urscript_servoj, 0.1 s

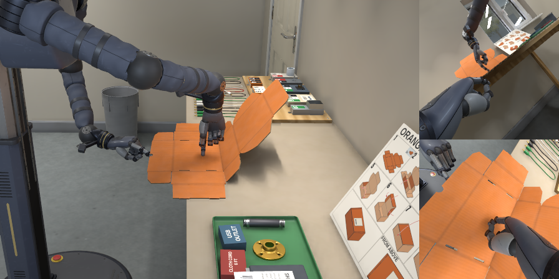R joints 67 12 -94 65 76 -68 -31, 530 -49 885, -3 -52 -86, 5 85 -52, 0, tips 33 78 95, 29 107 122, 5 40 64, -10 38 59, -22 38 54. L joints -16 29 -59 86 -109 -48 129, 301 77 773, 64 -20 -74, -71 22 -67, 0, tips 32 -78 95, 29 -110 121, 6 -40 64, -10 -37 59, -22 -37 55. Torso joints 835. Base. Camera 524 -1392 1505, 1 92 -40, 100 0 3
servoj([1.1632, 0.2038, -1.6461, 1.1282, 1.3241, -1.1805, -0.5484]) # right
rq_move(255) # right
set_thumb([0.033, 0.078, 0.095]) # right
set_index([0.029, 0.107, 0.122]) # right
set_middle([0.005, 0.040, 0.064]) # right
set_ring([-0.010, 0.038, 0.059]) # right
set_little([-0.022, 0.038, 0.054]) # right
servoj([-0.2723, 0.4980, -1.0337, 1.5060, -1.9078, -0.8403, 2.2510]) # left
rq_move(255) # left
set_thumb([0.032, -0.078, 0.095]) # left
set_index([0.029, -0.110, 0.121]) # left
set_middle([0.006, -0.040, 0.064]) # left
set_ring([-0.010, -0.037, 0.059]) # left
set_little([-0.022, -0.037, 0.055]) # left
set_torso([0.835])
set_base([0.000, 0.000, 0.0000])

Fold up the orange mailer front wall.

servoj([1.1587, 0.1868, -1.6616, 1.1014, 1.3123, -1.1889, -0.5437]) # right
set_index([0.028, 0.116, 0.119]) # right
set_middle([0.005, 0.040, 0.063]) # right
set_ring([-0.010, 0.038, 0.058]) # right
servoj([-0.2685, 0.4957, -1.0292, 1.5087, -1.8976, -0.8294, 2.2434]) # left
set_ring([-0.010, -0.038, 0.059]) # left
set_base([0.000, 0.000, -0.0001])
